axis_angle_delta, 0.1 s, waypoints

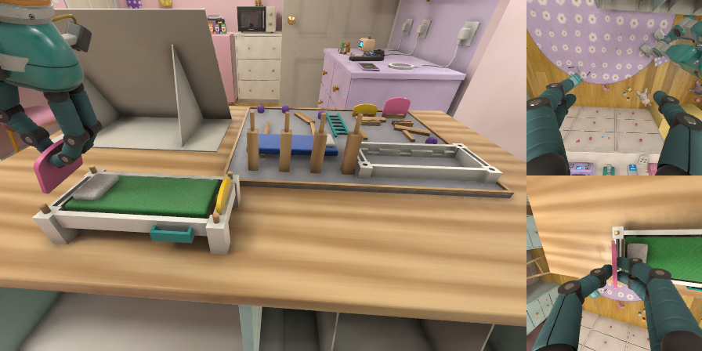R 532 -64 920, 29 14 -95, -70 -64 -31, 1, tips 0 -9 145, 12 9 146, -12 9 147. L 301 390 1097, 0 0 -100, -76 -65 0, 112, tips 0 66 145, 12 -64 147, -12 -64 147. Base. Head -46 35. Camera 170 -63 1058, 57 -59 -57, -72 -70 0

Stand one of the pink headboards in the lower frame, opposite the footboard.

right position: 0.0 -0.1 -1.0; rotation: 0.33 -0.82 0.46 0.6; gripper: 0.0; thumb: 0.0 1.3 -0.6; index: 0.0 -0.8 -0.3; middle: 0.0 -1.0 -0.4
left position: -0.1 -0.1 0.1; rotation: -0.29 -0.93 -0.21 0.1; gripper: 11.3; thumb: 0.0 0.0 0.0; index: 0.0 -0.1 0.0; middle: 0.0 -0.1 0.0
base: 0.0 0.0 0.0
